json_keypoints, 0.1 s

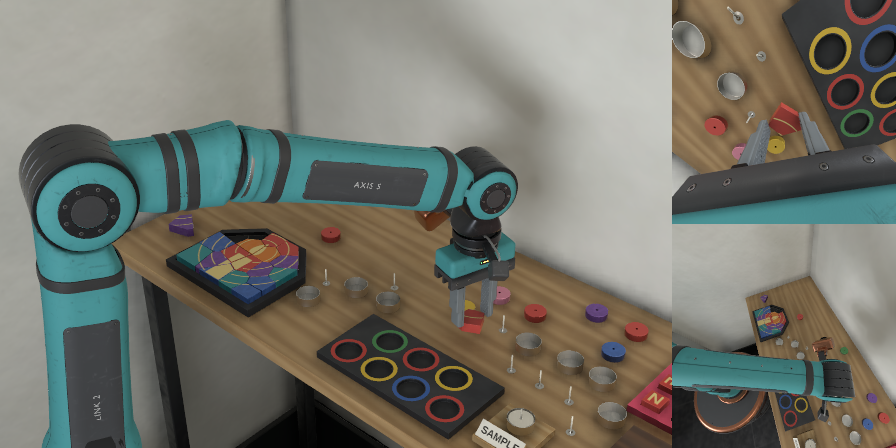R 594 -239 55, 0 0 -100, -94 34 0, 41. Camera -423 -929 992, 61 58 -54, 67 -74 -3
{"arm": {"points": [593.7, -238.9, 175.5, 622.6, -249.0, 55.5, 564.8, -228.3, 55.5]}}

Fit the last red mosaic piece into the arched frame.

{"arm": {"points": [581.6, -197.9, 193.1, 602.2, -211.7, 73.1, 560.9, -183.2, 73.2]}}
